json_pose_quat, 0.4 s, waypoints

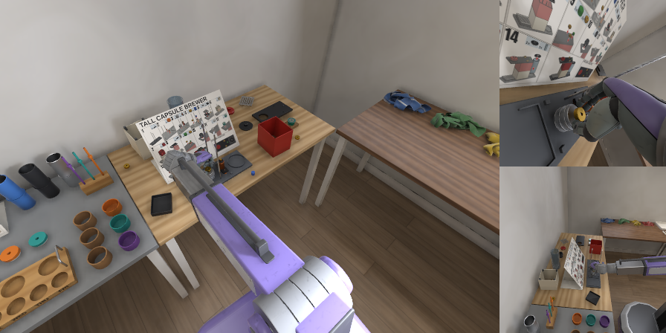R 717 -99 76, -13 -28 -95, 61 -78 15, 27, tips 14 27 122, 24 68 123, 6 69 123, -8 28 66, -17 31 57. Base. Camera 22 129 894, 55 -36 -75, -55 -84 0
{"arm": {"position": [0.717, -0.099, 0.076], "rotation": [0.115, 0.936, 0.314, -0.108], "gripper": 0.027, "thumb": [0.014, 0.027, 0.122], "index": [0.024, 0.068, 0.123], "middle": [0.006, 0.069, 0.123], "ring": [-0.008, 0.028, 0.066], "little": [-0.017, 0.031, 0.057]}, "base": [0.000, 0.000, 0.000]}

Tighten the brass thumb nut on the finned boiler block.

{"arm": {"position": [0.713, -0.099, 0.075], "rotation": [0.143, 0.766, 0.624, -0.056], "index": [0.024, 0.067, 0.123], "middle": [0.006, 0.068, 0.123], "ring": [-0.008, 0.028, 0.068], "little": [-0.016, 0.031, 0.057]}}
